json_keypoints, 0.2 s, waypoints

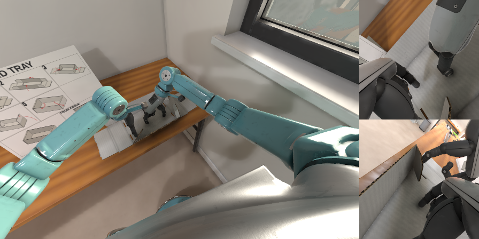R 532 -51 16, 0 0 -100, -15 99 0, 48, tips 17 3 124, 15 90 125, 6 44 74. L 498 55 41, -29 -4 -96, -95 -14 29, 47, tips 13 -4 124, 15 -89 125, 6 -43 74. Base. Camera 150 -26 527, 53 -21 -82, -37 -93 0
{"right": {"points": [532.2, -50.6, 136.4, 537.5, -84.4, 16.4, 527.0, -16.8, 16.3], "thumb": [16.7, 3.2, 124.3], "index": [15.2, 89.6, 124.7], "middle": [6.0, 43.6, 74.2]}, "left": {"points": [533.2, 59.9, 155.4, 466.9, 50.6, 50.4, 530.0, 59.8, 30.9], "thumb": [13.5, -4.5, 124.0], "index": [14.8, -89.4, 124.8], "middle": [6.1, -43.1, 74.3]}, "base": [0.0, 0.0, 0.000]}

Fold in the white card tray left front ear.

{"right": {"points": [533.2, -52.4, 123.5, 537.7, -84.8, 3.4, 527.8, -19.8, 3.5], "thumb": [13.3, 6.4, 124.5], "index": [14.1, 91.3, 124.6], "middle": [6.0, 43.6, 74.6]}, "left": {"points": [534.3, 56.8, 179.1, 467.9, 47.0, 74.1, 531.3, 56.5, 54.5], "thumb": [15.5, -4.1, 123.9], "middle": [6.6, -43.3, 74.3]}, "base": [-0.1, -0.1, 0.000]}
